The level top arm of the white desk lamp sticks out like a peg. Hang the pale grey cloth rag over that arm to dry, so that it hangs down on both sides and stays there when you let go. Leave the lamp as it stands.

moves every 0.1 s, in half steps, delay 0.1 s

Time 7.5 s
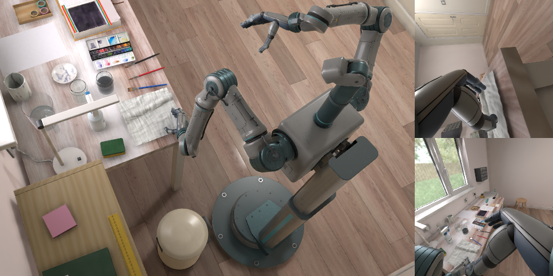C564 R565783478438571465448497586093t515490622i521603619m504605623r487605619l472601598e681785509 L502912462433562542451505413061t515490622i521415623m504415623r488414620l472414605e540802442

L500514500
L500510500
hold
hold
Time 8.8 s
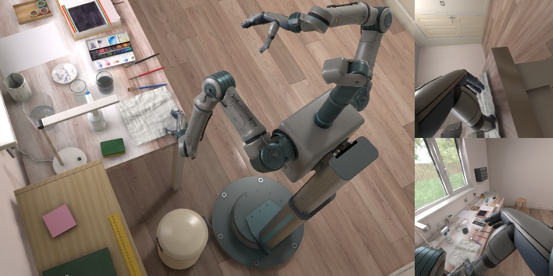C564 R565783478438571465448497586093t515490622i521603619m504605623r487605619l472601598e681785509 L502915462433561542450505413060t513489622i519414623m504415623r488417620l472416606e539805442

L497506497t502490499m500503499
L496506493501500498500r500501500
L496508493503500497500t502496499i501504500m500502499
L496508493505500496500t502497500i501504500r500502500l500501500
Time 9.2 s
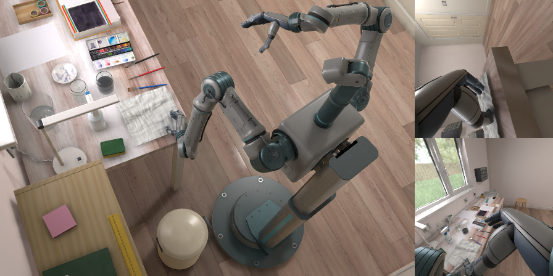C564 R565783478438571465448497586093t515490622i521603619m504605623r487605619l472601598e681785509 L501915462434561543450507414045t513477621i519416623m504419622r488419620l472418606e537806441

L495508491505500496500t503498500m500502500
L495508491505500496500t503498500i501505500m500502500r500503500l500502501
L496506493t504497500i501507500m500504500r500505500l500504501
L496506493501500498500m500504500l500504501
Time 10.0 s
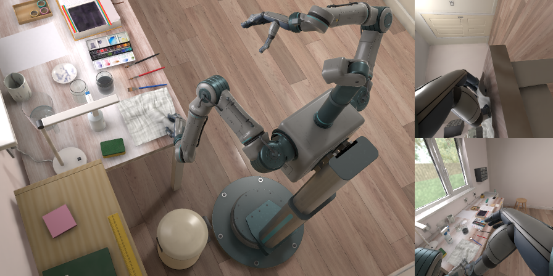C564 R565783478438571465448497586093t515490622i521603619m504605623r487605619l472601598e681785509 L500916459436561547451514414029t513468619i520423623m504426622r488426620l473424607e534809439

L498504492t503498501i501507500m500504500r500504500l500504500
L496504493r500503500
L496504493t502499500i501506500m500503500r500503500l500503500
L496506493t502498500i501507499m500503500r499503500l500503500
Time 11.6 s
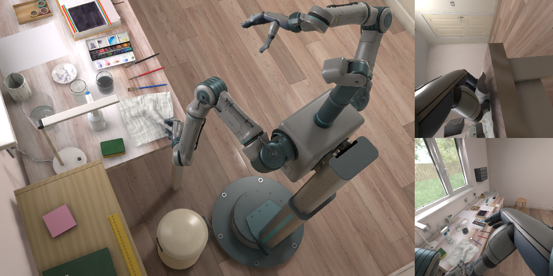C564 R565783478438571465448497586093t515490622i521603619m504605623r487605619l472601598e681785509 L498915456436561547451514414009t516459618i520433623m504437622r488437620l473436608e532809438

L498478501t500500501l500502500
L499468502500500500500t500504502i500499501r500502500
L497462503502498499500t500505502l500502500
L493452506508492498500t500503501
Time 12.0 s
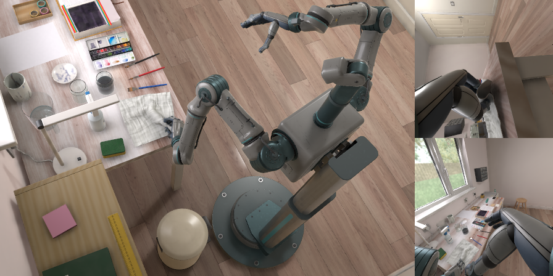C564 R565783478438571465448497586093t515490622i521603619m504605623r487605619l472601598e681785509 L498911456436561546451514414006t516459619i521437622m505438622r488439620l473437608e534805438

L490442509515486494500i500501500m500501501r500502500l500502500
L485432513519482492500t500498499i500502499m500502500
L484426515521478492500t499502502i500501500m499500501r500503500
L482422516522478491500t499500502i500503500m499504501r500505500l500504500
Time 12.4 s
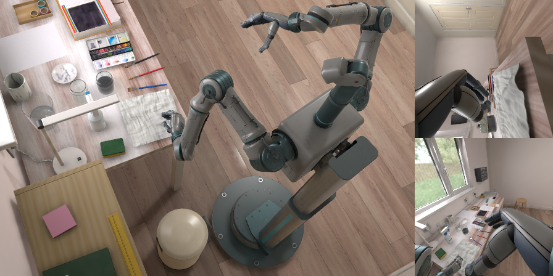C564 R565783478438571465448497586093t515490622i521603619m504605623r487605619l472601598e681785509 L496899458434560546460524411008t516461620i521437623m505439622r488441620l473439608e536795435

L482422516522478491500i500501500r500505500
L482422516522478491500t500497501i500503500m500505500r500505500l500504500
L482422516522478491500t500496500i500504499m500506499l500504499
L486440510517482493500t500495500i500505499m500506500
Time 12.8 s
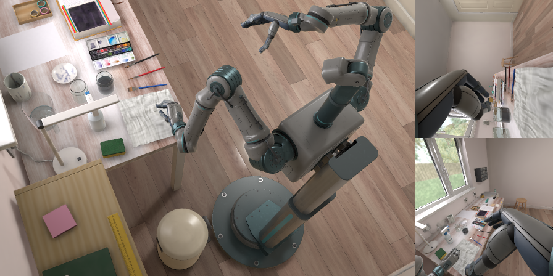C564 R565783478438571465448497586093t515490622i521603619m504605623r487605619l472601598e681785509 L491881461430557544477541411005t515461622i521439622m504443623r488447620l473443607e541782431

L493472504m500504500
Ll499500500
Li500503499l500499501
L502506499498502501500t500511500i500493501m500491499r500489500l499491501
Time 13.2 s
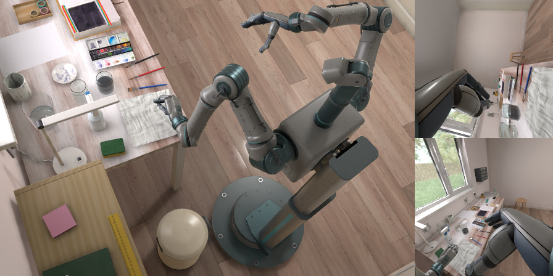C564 R565783478438571465448497586093t515490622i521603619m504605623r487605619l472601598e681785509 L490873462429556542486547413000t515457622i521444621m504448623r488448620l473446607e544777428

L509516495490508503500t500523500i500483502m500477500r500476500l500480501
L514528492483514507500t500533500i500471502m500467501r500471501l499470498
L516536491479516508500t500528499i500474500m501475500r500473499l500475497
L516540491478518509500t500517499m501485499l500487498
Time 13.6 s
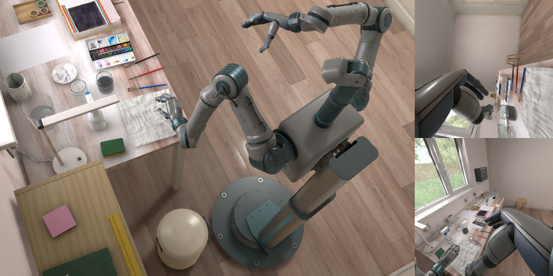C564 R565783478438571465448497586093t515490622i521603619m504605623r487605619l472601598e681785509 L491877461430557542480541411032t515476623i521429623m503428624r488428620l472428608e544778430

L516540491478518509500m500493499l501493498
L519538492478518511500i500498500r500497500l500496499
L517538493478518511500
L514540492478518509500
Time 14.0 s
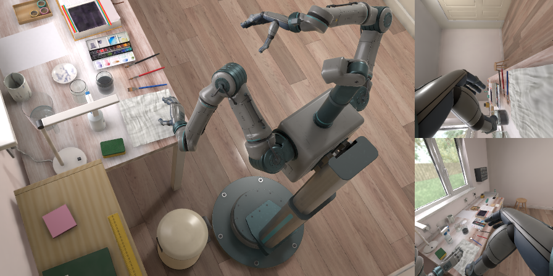C564 R565783478438571465448497586093t515490622i521603619m504605623r487605619l472601598e681785509 L495885460431559542465524409065t515492622i521412622m504413623r488412619l472412605e544783434

L512540492478518509500
L511542495481516508500
L511542495487510504500
L509542495492504502500
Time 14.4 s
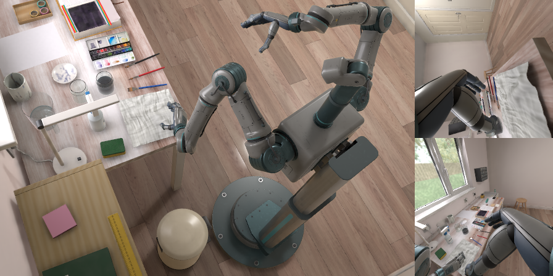C564 R565783478438571465448497586093t515490622i521603619m504605623r487605619l472601598e681785509 L498894458433561542452507413066t515493622i521412623m504412623r488411620l472411604e545788438

L505542496
L503542497
L502538499
L502530499
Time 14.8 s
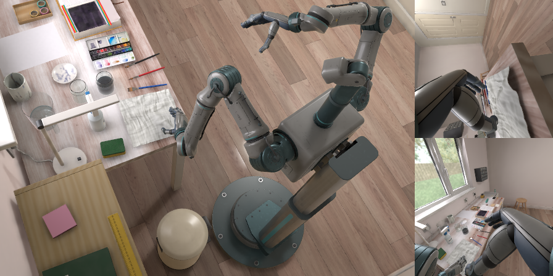C564 R565783478438571465448497586093t515490622i521603619m504605623r487605619l472601598e681785509 L499904457433561541450504413066t515493622i521412623m504412623r488411620l472411604e541795440

L500514500
hold
hold
L502516499
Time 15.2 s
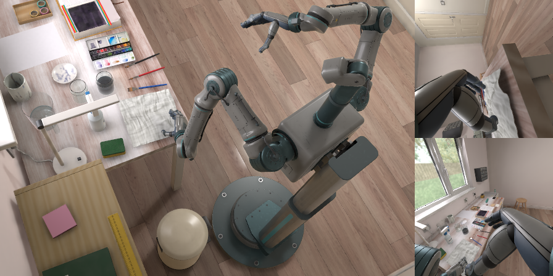C564 R565783478438571465448497586093t515490622i521603619m504605623r487605619l472601598e681785509 L499908457433561541450504413066t515493622i521412623m504412623r488411620l472411604e540799440

L502530499
L500532500
L499528498
L500522500
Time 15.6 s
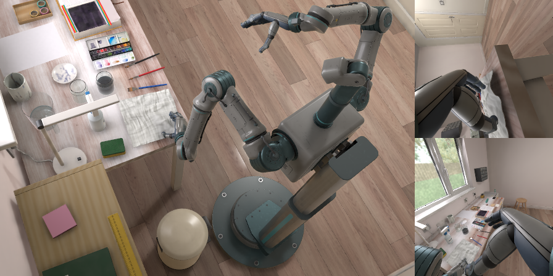C564 R565783478438571465448497586093t515490622i521603619m504605623r487605619l472601598e681785509 L500913457433561541451504413066t515493622i521412623m504412623r488411620l472411604e538803441

L502518499
hold
L500510500
hold
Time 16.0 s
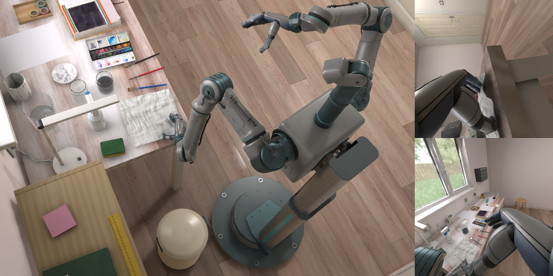C564 R566783477438571465448497586093t515490622i521603619m504605623r487605619l472601598e681785509 L500916457432561542451504413066t513493622i519412623m504412623r488411620l472411604e537807441

Lt503501500
Lt503499501i503502501r500504500l500503501
L498508499499502498500t503496501i502504501m500502500r500507500l500506502
L496508495501502498500t503490500i502507501m500503500
L494510493503500497500t503487499i502508500m500504499
L494510493503500497500
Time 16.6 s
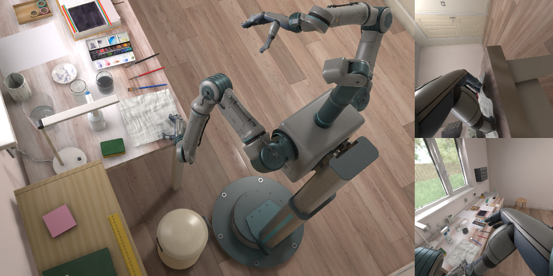C564 R566783478438571465448497586093t515490622i521603619m504605623r487605619l472601598e681785509 L500916457433561543450506413063t511491622i519413623m504413623r488417620l472416606e536807440

L496510493503500495500i502507500m500502500r500502500l500501500
L496510493503500495500t505493499i502508500m500502500r500503500l500502501
L496508493503502497500i502508500m500503500r500504500l500503501
L496508493503502497500t506494500i502509500m500504500r500504500l500503501
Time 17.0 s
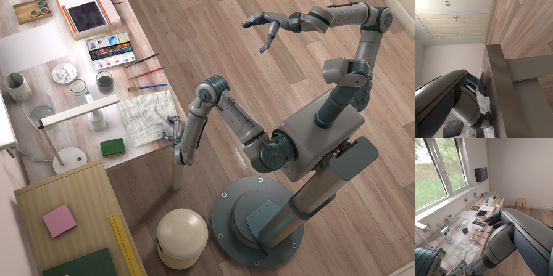C564 R566783478438571465448497586093t515490622i521603619m504605623r487605619l472601598e681785509 L499916455434561545451510413050t510481621i519417623m504417622r488419620l472418606e534809439

L496508493i502508500m500504500r500504500l500504501
L496508493501500498500t505495500i501508500m500504500r500503500
L496510493t505496500i501508500m500503500r500503500l500503501
L496510493499500498500t505495500i501509500m500504500r500504500l500504501
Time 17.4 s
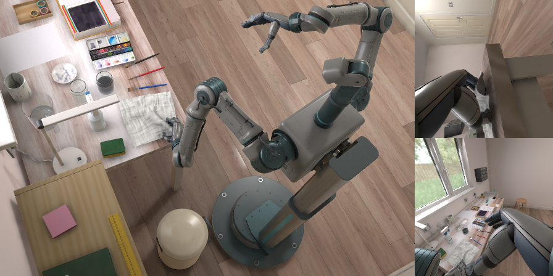C564 R566783478438571465448497586093t515490622i521603619m504605623r487605619l472601598e681785509 L498916454435560547451513414040t510476620i520421623m504421622r488424620l472422607e532810437

L496508493499500498500t505495500i501510500m500504500r500505500l500505500
L496508493t505495500m500504500
L496508493t505494499i501511499m500505500r500505500l500505500
L498508492t505494499i502511498m500505499r500505500l500505500
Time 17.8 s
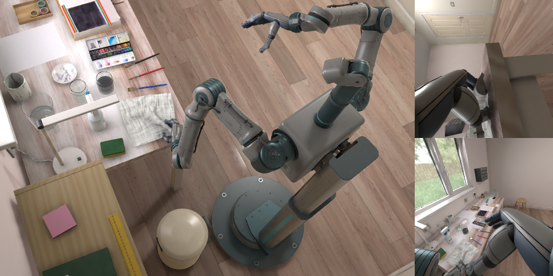C564 R566783478438571465448497586093t515490622i521603619m504605623r487605619l472601598e681785509 L497916453436560547451515414031t511471620i519425623m504426622r488429620l472427608e531810437

L498508492t505494499i502511498m500505499r500505500l500505500
L495508491m500503500
L495508491
L497508490i501509499m500501500r500501500l500501500
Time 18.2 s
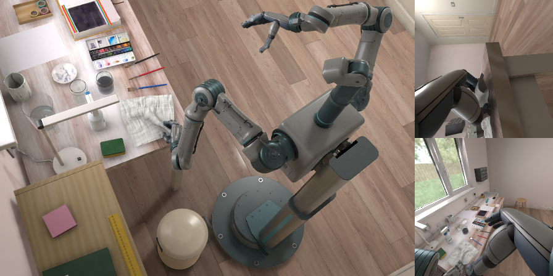C564 R566783478438571465448497586093t515490622i521603619m504605623r487605619l472601598e681785509 L497916452436560547451515414021t513466619i520429623m504431622r488434620l472432607e530811436

L497508490t502499500m500502500r500501500l500501500
L497508490r500502500l500502500
L497508490t502500501i501509499m500502500
L495508491t502499501i501510499r500502500l500502500
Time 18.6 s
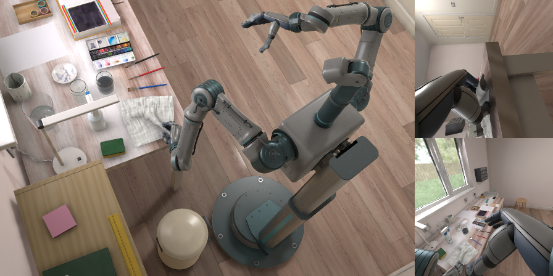C564 R566783478438571465448497586093t515490622i521603619m504605623r487605619l472601598e681785509 L496916451436560547451515414016t514463618i519430623m504433622r488435620l472434607e530811436

Lm500502500
L498508492t502499501i501510499m500502500r500502500l500502500
Lt501499500i501511498m500503500r500503500l500503500
L498506494t501499500r500503500
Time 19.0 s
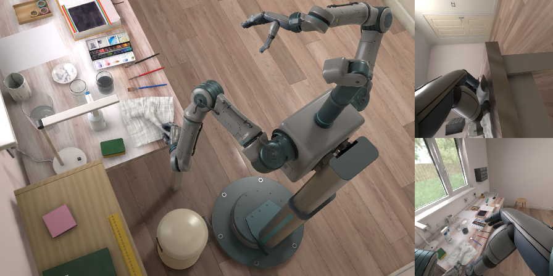C564 R566783478438571465448497586093t515490622i521603619m504605623r487605619l472601598e681785509 L496916450436560548451515414012t515460618i519432623m504435622r488437620l472436607e529811435

L499502496t501499500i501511498m500503500r500503500l500503500
L497498497
L498488499t501498500
L500474500i501505500m500501500r500501500l500501500
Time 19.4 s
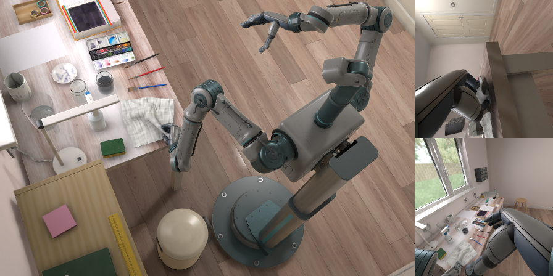C564 R565783478438571465448497586093t515490622i521603619m504605623r487605619l472601598e681785509 L496915450436561547451515414005t515459619i520440622m504438622r488441620l472439607e529810435

L499464502502498499500t500501501i501501500r500502500l500502500
L497456505504496499500t500505502i501499501
L493444511511488495500t500502501i500501500m500502500r500503500l500503500
L486434517519482492500t500501501r500503500l500503500
